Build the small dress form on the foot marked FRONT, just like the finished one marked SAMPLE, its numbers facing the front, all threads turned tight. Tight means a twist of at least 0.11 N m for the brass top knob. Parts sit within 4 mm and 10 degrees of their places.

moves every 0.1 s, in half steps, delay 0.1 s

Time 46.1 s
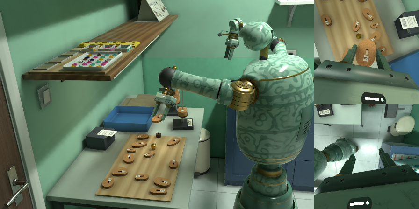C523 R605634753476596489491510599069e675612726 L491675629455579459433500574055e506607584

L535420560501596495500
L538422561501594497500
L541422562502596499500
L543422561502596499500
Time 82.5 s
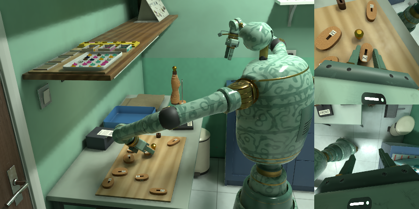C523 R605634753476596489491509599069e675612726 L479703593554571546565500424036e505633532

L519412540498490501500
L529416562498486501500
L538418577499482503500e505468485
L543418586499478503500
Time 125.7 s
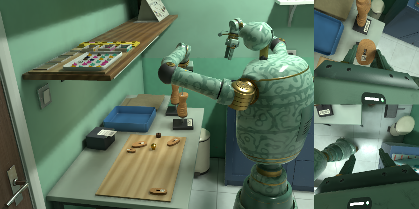C523 R605634753476596489491509599069e675612726 L527642675502587550600500495053e506602578

L500542500527500498500
L499550498538500498500
L501554497536502498500
L502552499524502497500
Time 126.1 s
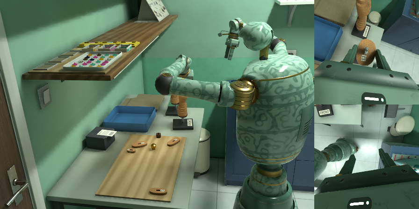C523 R605634753476596489491509599069e675612726 L527651675503575566600501495054e502612572

L502544499
L500530500500500500513
L500516500
hold
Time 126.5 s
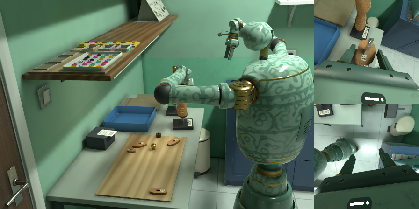C523 R605634753476596489491509599069e675612726 L527659675504570571600500495067e500621567

L502498499
hold
hold
hold
L500484479
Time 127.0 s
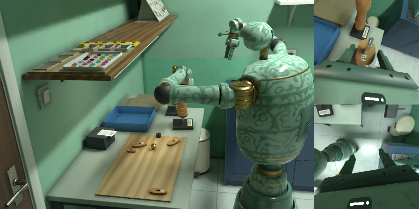C523 R605634753476596489491509599069e675612726 L527659675504570571600500495067e500621568

L498466457
L496454438500498500500
L492454431497494499500
L479470436493484500500
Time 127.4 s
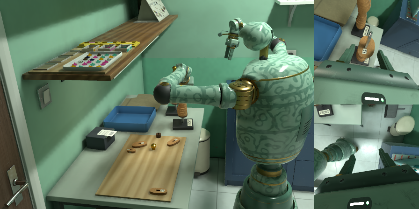C523 R605634753476596489491510599069e675612726 L526654668503570571600500495067e500618560

L462494448490470499500e503476459
L439520448485452497500
L420538443481438495497
L407552436480426493500
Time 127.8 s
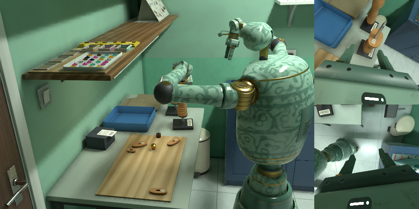C523 R605634753476596489491510599069e675612726 L519652655490575566599499516067e501614551

L401560438480420493500
L398566437483418491500
L401568438488418491500
L403570434490416492500e498514508
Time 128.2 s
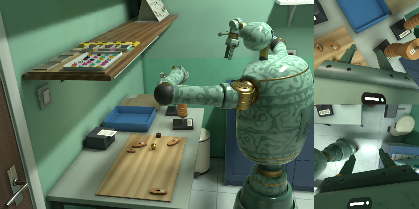C523 R605634753476596489491509599069e675612726 L499664643465584542576499565064e501615549

L406568435493416492497
L408570434495416496500
L410574434496416498500
L419572436498422501500
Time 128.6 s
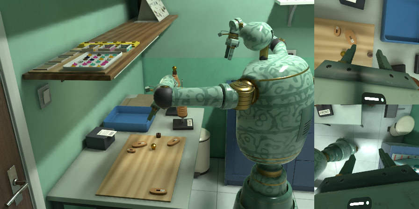C523 R605634753476596489491509599069e675612726 L479678630454588513526499597061e500619551

L430570444499432503500
L451568457499450505500
L469564472499466505500
L486560488499482503500
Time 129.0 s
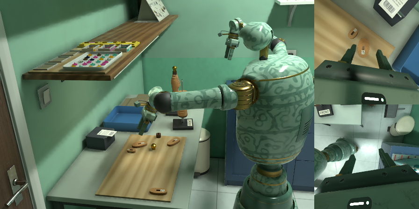C523 R605634753476596489491509599069e675612726 L464693618453587489478500598061e500627555

L495554496
L501534497
L502514499
hold
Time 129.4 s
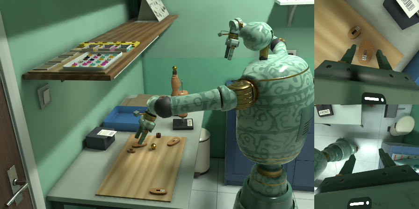C523 R605634753476596489491509599069e675612726 L462704617453587485470500595061e500633557

hold
hold
L502514499
L502526499e500502512
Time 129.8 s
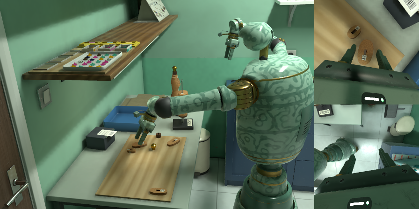C523 R605634753476596489491509599069e675612726 L462704617453587485470500595061e500633557

L502526499e499496514
L500512500501498502484e499494510
L502504499
L502500499500500500500
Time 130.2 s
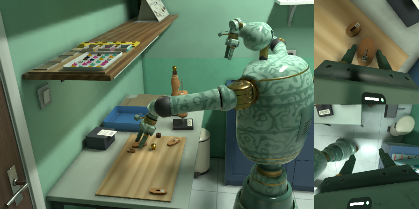C523 R605634753476596489491509599069e675612726 L462709617452586485469499595048e500633559

L502500499500500500495
L500496500500500500500
L500476500
L500450500
L505428504500504500500
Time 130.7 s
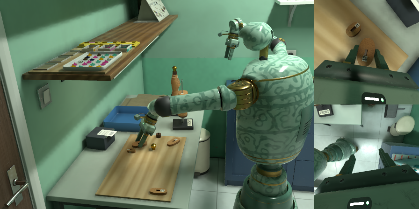C523 R605634753476596489491509599069e675612726 L462707617452587485470500595047e500632559

L511416510499510498500
L522414526500524496500
L535418540500538493500
L549416552500550493500
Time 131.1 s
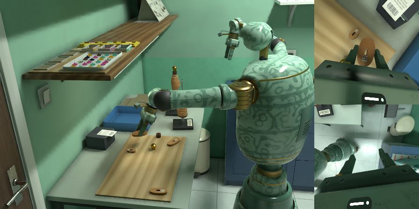C523 R605634753476596489491509599069e675612726 L465691620452587489478500598047e500623556

L559414561501556495500
L565414566500560496500
L566416568500562496500
L568416569501564497500
